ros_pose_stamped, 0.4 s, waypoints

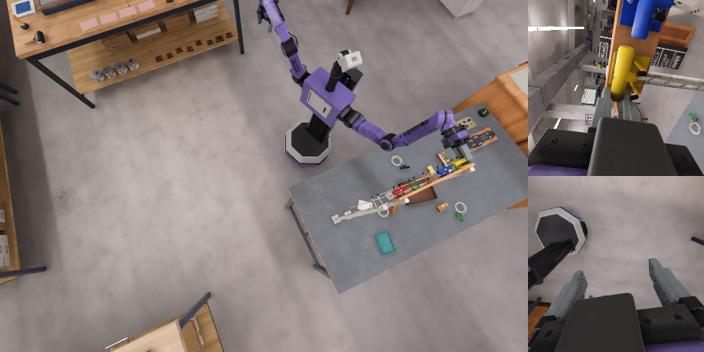R 77 -612 452, 0 0 -100, 0 -100 0, 94. L 123 788 670, 33 94 -10, -4 -9 -99, 16. Base. Camera 1040 404 1635, -18 -20 -96, -73 69 -1
right_pose: {position: {x: 0.0774, y: -0.6120, z: 0.4523}, orientation: {x: 1.000, y: 0.000, z: 0.000, w: 0.000}}
right_gripper: {position: 0.0940}
left_pose: {position: {x: 0.1225, y: 0.7881, z: 0.6703}, orientation: {x: -0.731, y: 0.128, z: -0.113, w: 0.661}}
left_gripper: {position: 0.0164}
base: {forward: 0.0000, left: 0.0000, turn_left: 0.000}

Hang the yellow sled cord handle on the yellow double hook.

right_pose: {position: {x: 0.0771, y: -0.6122, z: 0.4522}, orientation: {x: 1.000, y: 0.000, z: 0.000, w: 0.000}}
left_pose: {position: {x: 0.1231, y: 0.7899, z: 0.6588}, orientation: {x: -0.729, y: 0.125, z: -0.115, w: 0.663}}
left_gripper: {position: 0.0004}
